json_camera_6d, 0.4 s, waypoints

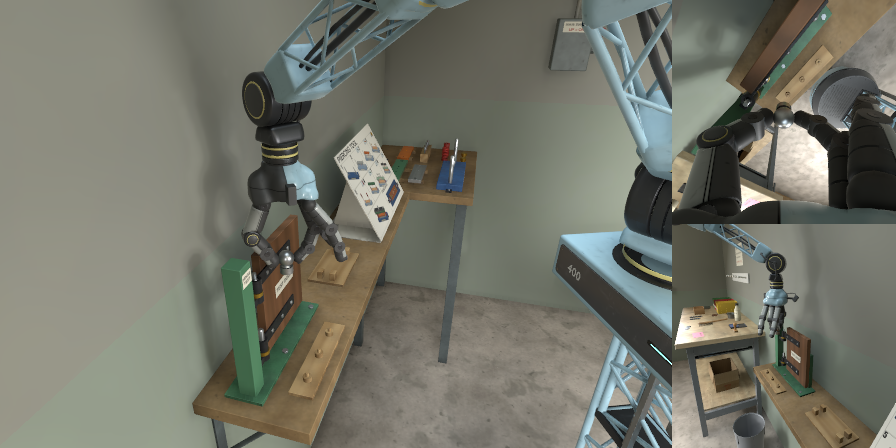R -91 54 809, 0 91 42, 93 -16 32, 25, tips 0 -26 175, 30 101 174, 0 22 177, -30 95 176. Camera 668, -1 -89 -45
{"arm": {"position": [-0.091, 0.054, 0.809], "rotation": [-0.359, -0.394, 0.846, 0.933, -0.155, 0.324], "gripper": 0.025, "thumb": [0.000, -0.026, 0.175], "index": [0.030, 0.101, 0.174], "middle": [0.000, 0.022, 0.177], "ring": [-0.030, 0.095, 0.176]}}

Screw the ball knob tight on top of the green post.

{"arm": {"position": [-0.144, 0.022, 0.776], "rotation": [-0.339, -0.409, 0.848, 0.941, -0.162, 0.298], "gripper": 0.010, "thumb": [0.000, -0.019, 0.173], "index": [0.030, 0.107, 0.170], "middle": [0.000, 0.011, 0.174], "ring": [-0.030, 0.095, 0.176]}}
